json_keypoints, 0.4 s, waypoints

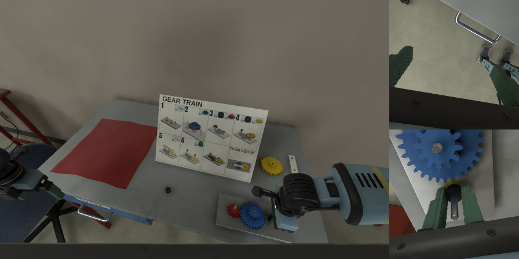R 290 -261 829, 0 -1 -100, 98 -21 0, 21. L 334 493 910, -1 0 -100, 0 -100 0, 110. Base. Head 0 45. Camera 117 0 1429, 71 0 -71, 0 -100 0
{"right": {"points": [289.8, -260.3, 948.8, 270.3, -256.9, 828.7, 309.9, -265.4, 828.9]}, "left": {"points": [334.5, 492.9, 1029.6, 333.7, 428.3, 909.3, 333.8, 558.3, 909.8]}, "base": [0.0, 0.0, 0.000], "head": [0.001, 0.786]}

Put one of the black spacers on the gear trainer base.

{"right": {"points": [289.9, -260.6, 948.8, 262.8, -255.3, 828.7, 317.4, -267.1, 828.9]}, "left": {"points": [334.4, 493.1, 1029.5, 333.7, 428.5, 909.3, 333.7, 558.5, 909.7]}, "base": [0.1, -0.1, 0.000]}
